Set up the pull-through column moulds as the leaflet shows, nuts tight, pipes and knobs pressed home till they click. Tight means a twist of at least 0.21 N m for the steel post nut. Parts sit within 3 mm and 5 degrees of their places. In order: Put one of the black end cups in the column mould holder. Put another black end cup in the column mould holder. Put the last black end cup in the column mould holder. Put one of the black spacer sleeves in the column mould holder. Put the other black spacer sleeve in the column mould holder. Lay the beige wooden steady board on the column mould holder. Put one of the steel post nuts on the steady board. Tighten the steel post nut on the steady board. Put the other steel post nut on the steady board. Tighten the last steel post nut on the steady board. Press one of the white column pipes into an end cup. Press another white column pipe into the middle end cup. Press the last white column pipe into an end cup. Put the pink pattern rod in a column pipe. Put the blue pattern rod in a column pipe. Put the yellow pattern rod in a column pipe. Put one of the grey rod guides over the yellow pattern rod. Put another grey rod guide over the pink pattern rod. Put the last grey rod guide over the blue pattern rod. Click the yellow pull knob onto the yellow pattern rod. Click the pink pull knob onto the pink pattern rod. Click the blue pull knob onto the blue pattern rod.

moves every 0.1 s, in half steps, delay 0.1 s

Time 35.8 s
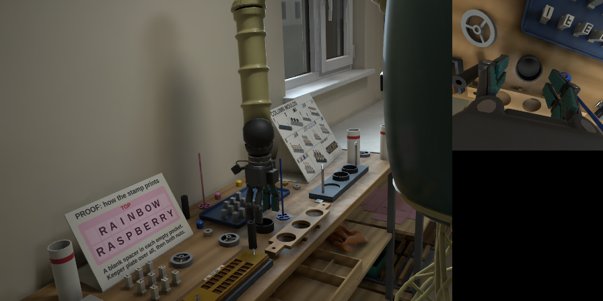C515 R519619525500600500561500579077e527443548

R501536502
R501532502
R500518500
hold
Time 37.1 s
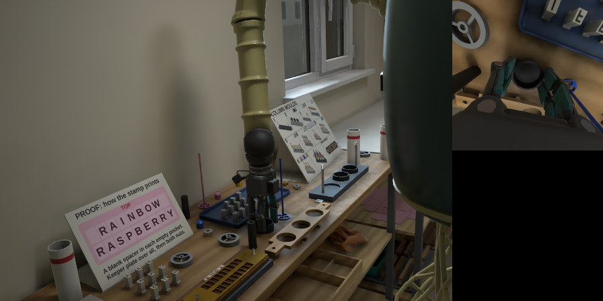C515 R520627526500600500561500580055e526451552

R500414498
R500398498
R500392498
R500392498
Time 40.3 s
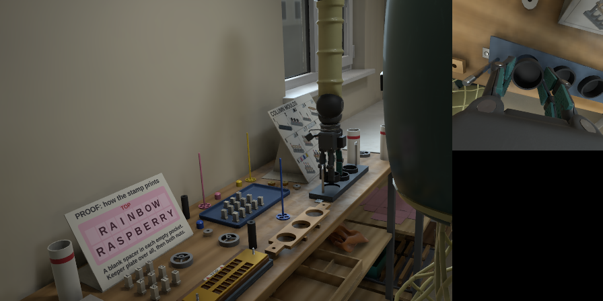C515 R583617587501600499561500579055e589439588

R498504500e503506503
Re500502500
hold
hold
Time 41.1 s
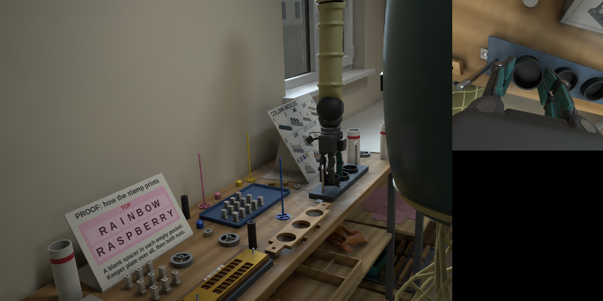C515 R583619587500600499561500579055e590441589

R499516498
R500514498e504516507
R499514498e500514506
R499512498e502514507
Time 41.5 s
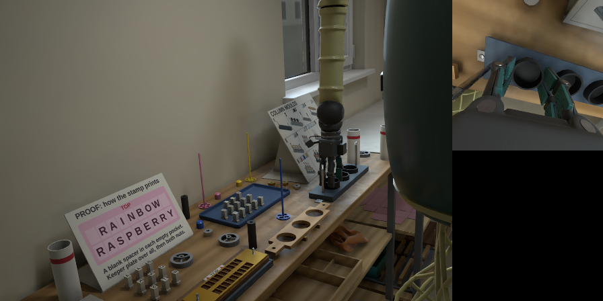C515 R582622586500600501561499579055e592444591

R500506498e503508505
Re503504503
hold
hold
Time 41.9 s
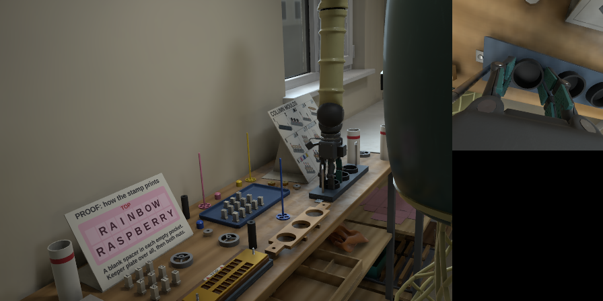C515 R582624586500600501561500579055e593446592

R500502500500500500512
hold
hold
R500498498
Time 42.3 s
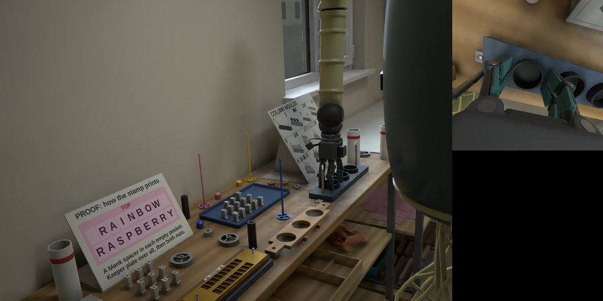C515 R582624586500600500561500579067e593446592

R500492498
R500470498
R500442498
R499412498
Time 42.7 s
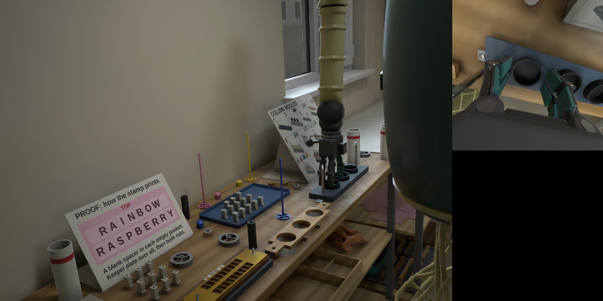C515 R583620586500600501561500579067e593444591

R497398497
R488408489
R477428478
R452444463
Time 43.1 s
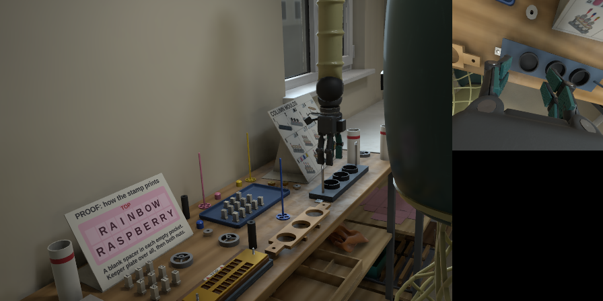C515 R581600585499600501561499579067e588424580

R431452447499500498497
R417454438
R414452439500500500495
R413452443
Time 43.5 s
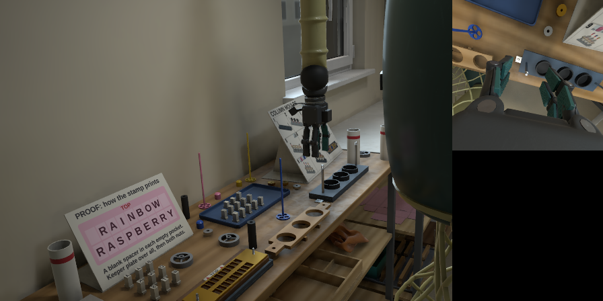C515 R566590574500600501561499579061e572413565

R414454449e405464387
R409458452498500500497e401470376
R403462453498500500494e406480373
R400474456e409494378
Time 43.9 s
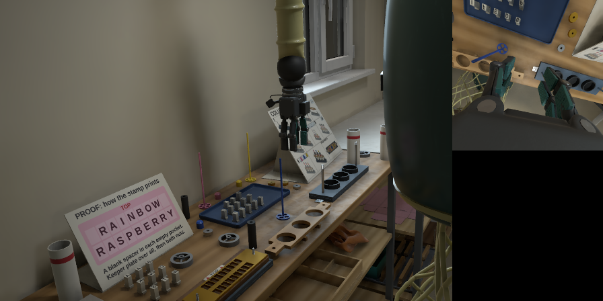C515 R549581564500600501561499579057e552405541

R398490462500500502497e414512392
R397510468e421530412
R397528474498500500497e428544432
R396538480e432554444
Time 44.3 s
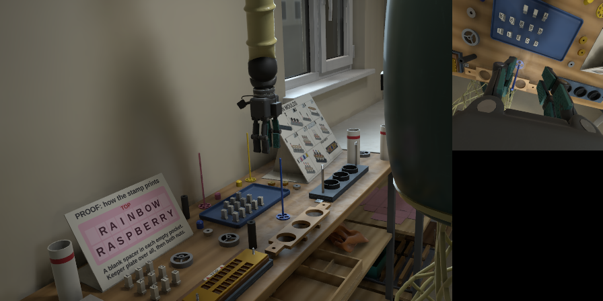C515 R524580555500600500561499579049e532407516

R397540484500500502497e435558448
R396540486
R397540490500500502497
R398540497
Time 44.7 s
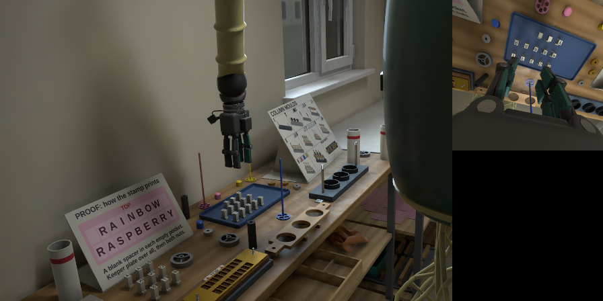C515 R502589552501600500561500579043e517420503

R396542503e458564477
R395542506e465562491
R396540511e471560507
R401538514e476558514
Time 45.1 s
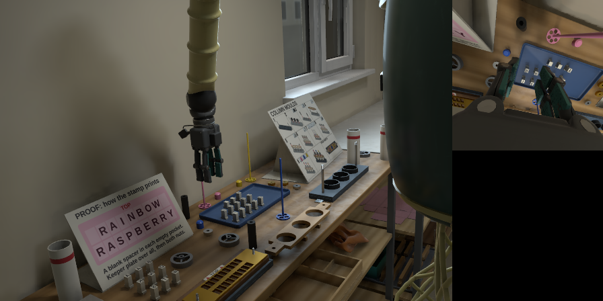C515 R479598552501600499561500579042e507435496

R409536518e476562513
R430528517e485546517
R451516512e496526526
R477506509e503506521
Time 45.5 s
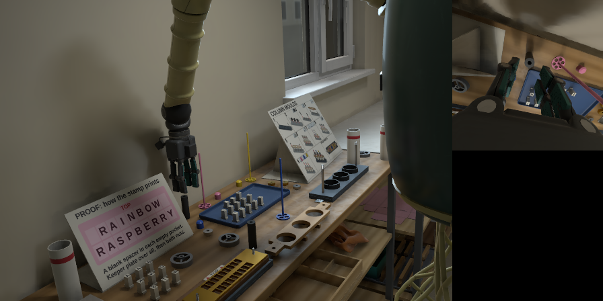C515 R462605554501600499561500579042e501448497

hold
hold
hold
hold
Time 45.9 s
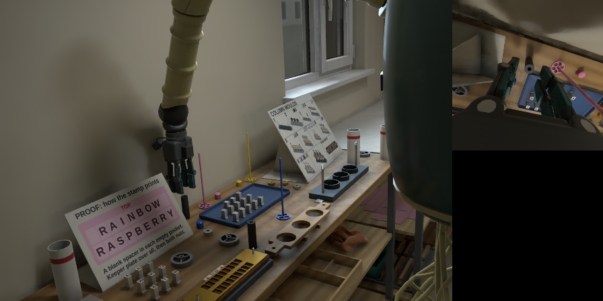C515 R460606555500600500561500579042e502449500

hold
hold
hold
R501522502
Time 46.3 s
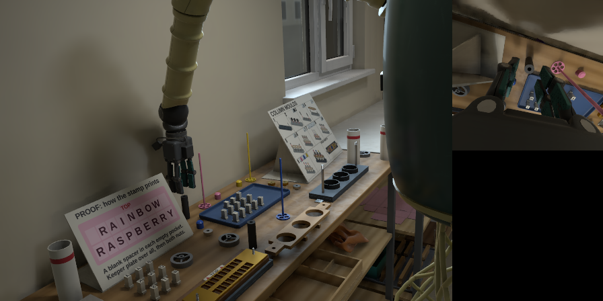C515 R460606555500600500561500579042e502449500

R502544507500500500490
R502552507
R501544504
R500524500
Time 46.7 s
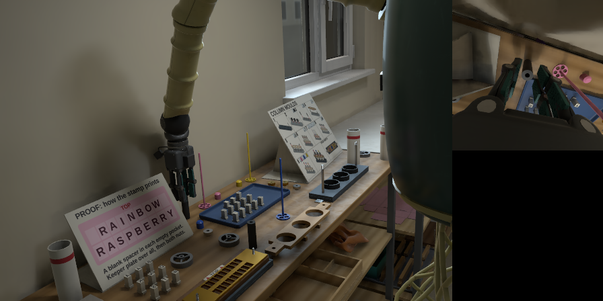C515 R461613556501600499561500579033e501455503

R500506498
hold
R500500500500500500477
R500500500
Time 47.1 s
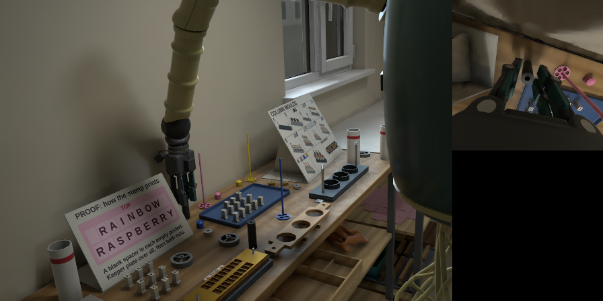C515 R461616556500600500561500579029e500457504

hold
hold
hold
hold
R502470500
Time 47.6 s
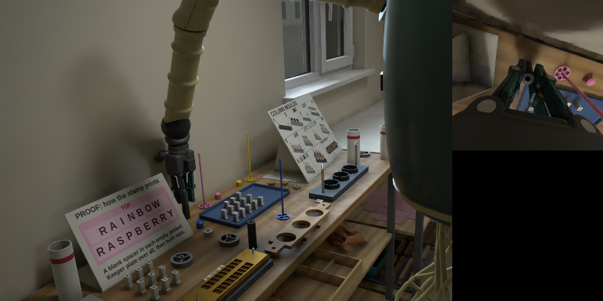C515 R461616556500600499561500579017e500457504

R508444502
R526434504
R549444510e522442503
R575462521
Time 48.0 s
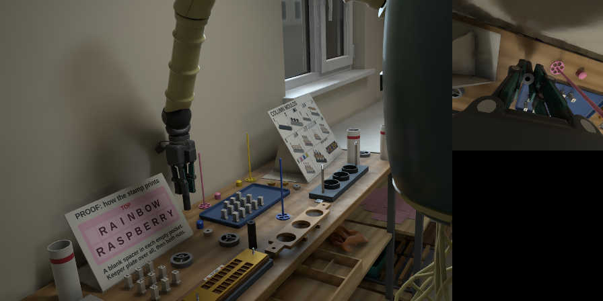C515 R463607557500600500561500579017e503449504

R596478528
R608488531
R609488534
R607486533
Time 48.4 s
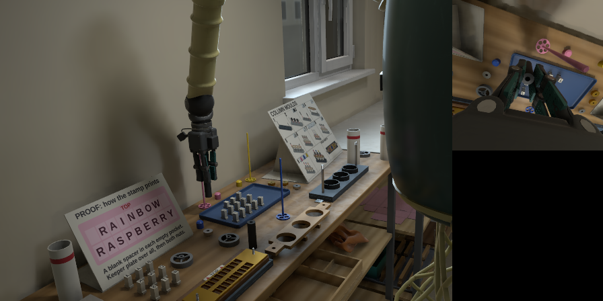C515 R482601562500600500561500579017e511437513

R607486535e551464567
R606488537e553468567
R603488541e558470571
R603486542e563472570
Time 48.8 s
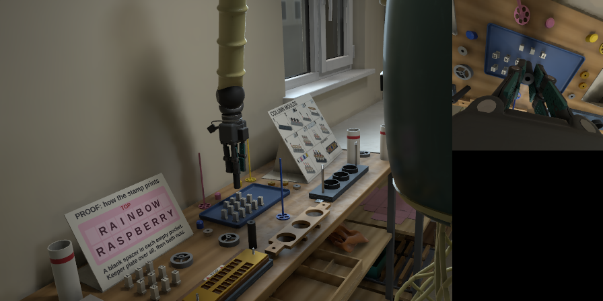C515 R505599570500600500561500579017e523428530

R605486543
R605488543
R602488546
R601486548
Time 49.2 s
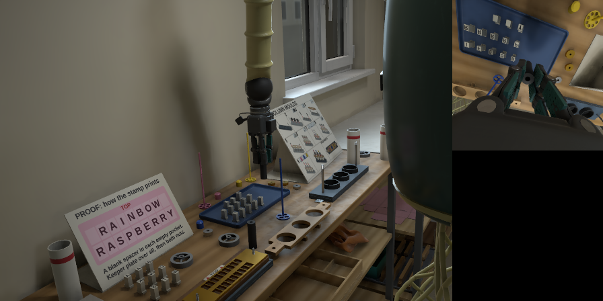C515 R528596579500600499561501579017e538423546

R601486550
R599486550
R598488552
R598486554
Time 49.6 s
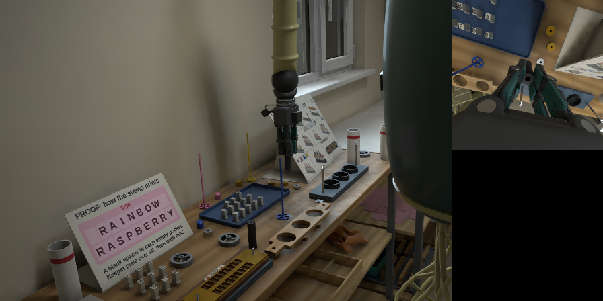C515 R550593590500600499561501579017e556419559

R597486556e567492536
R595486557
R594486559
R594486561
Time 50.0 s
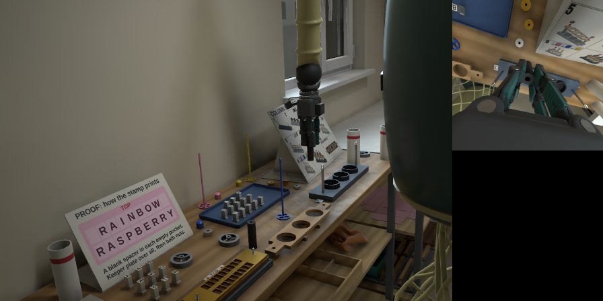C515 R571590602500600499561501579017e573417568

R592486562
R591488564
R591486564
R587486565e548508521
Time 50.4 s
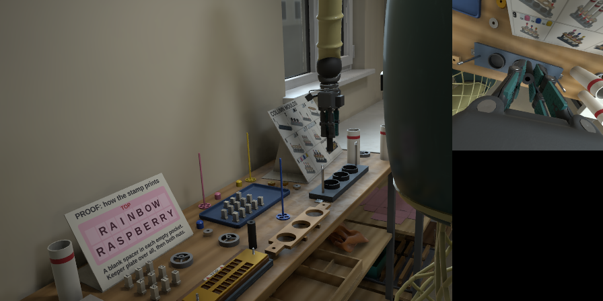C515 R591588616500600499561501579017e588417575

R583488562
R569490553
R555490543
R541492533
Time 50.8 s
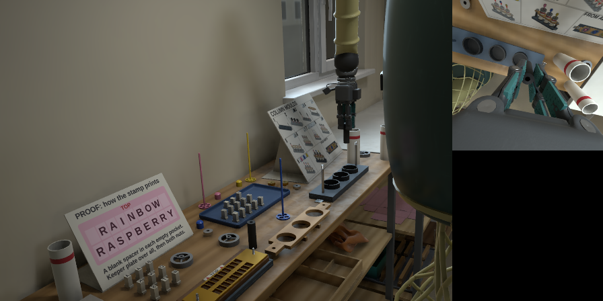C515 R608585629499600499561501579017e600418579

R528494521
R517494513
R509494506
R503496503
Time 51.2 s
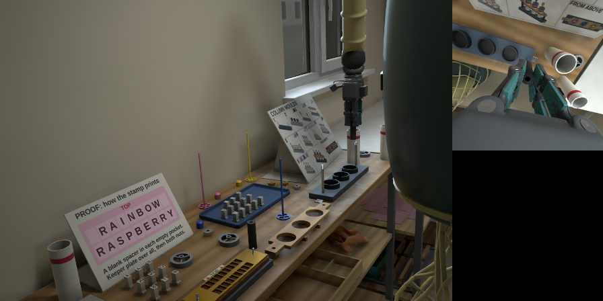C515 R615584635500600499561501579017e604419580

hold
hold
hold
hold
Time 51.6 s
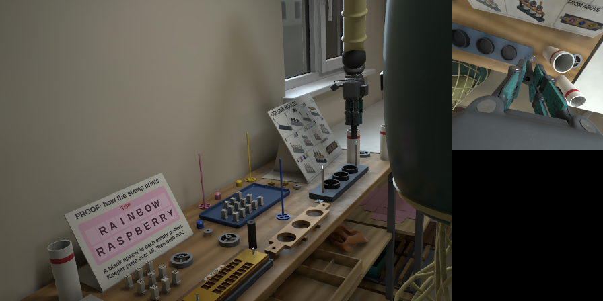C515 R616584636500600499561500579017e604419581

R500500498
hold
hold
hold
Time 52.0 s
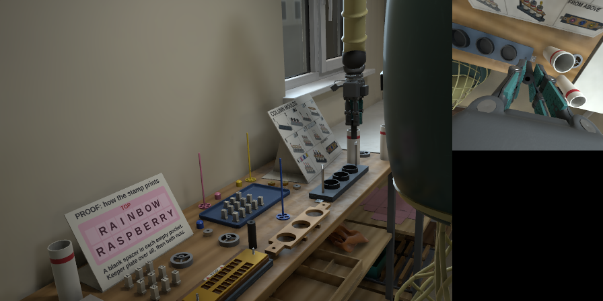C515 R616584636500600499561501579017e604420581

hold
hold
R499496498
R499496498
hold
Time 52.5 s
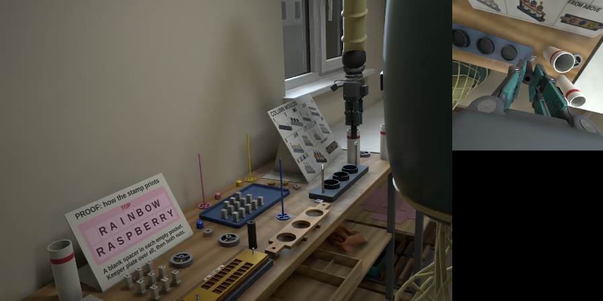C515 R616584636500600499561500579017e604420581

hold
R505506489500500498500
R507514481502500499500
R506514485
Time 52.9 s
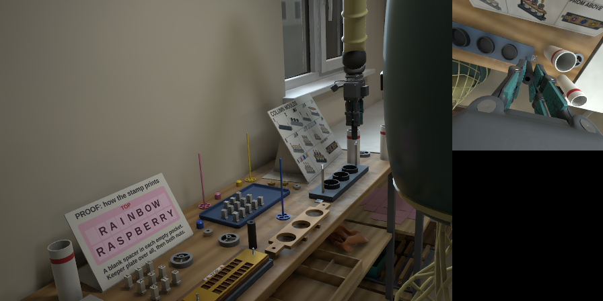C515 R617585634501600500561500579017e604420581

R502508492
R500508498
R499512498
R499516498
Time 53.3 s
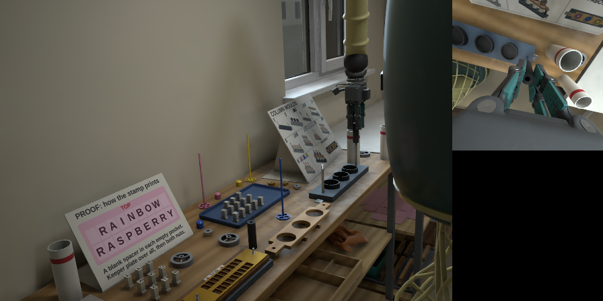C515 R617587633501600500561499579017e605421582

R500520498
R500528498
R499538498
R498548500
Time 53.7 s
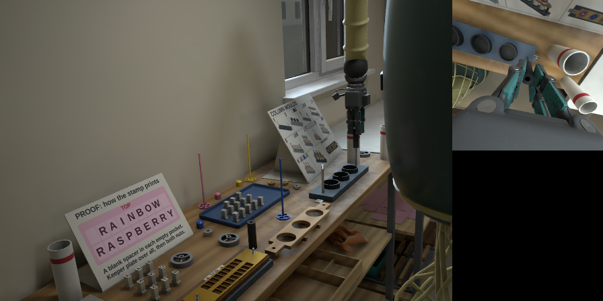C515 R617592633501600500561499579017e606424584

R499556498
R499560498
R499556498
R499544498
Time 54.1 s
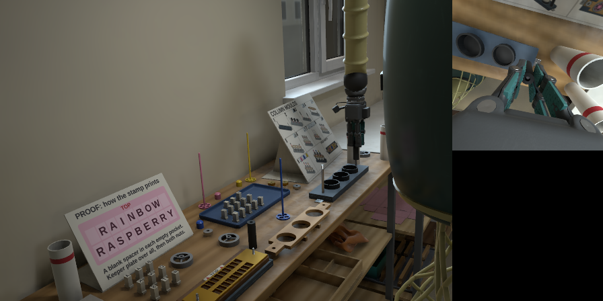C515 R617606633501600500561499579017e607434589

R497530497
R497514497
hold
hold
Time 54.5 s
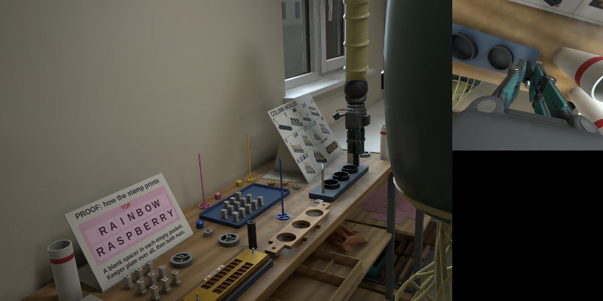C515 R617611633501600500561500579017e608439592

R497502497500500500512
hold
hold
hold
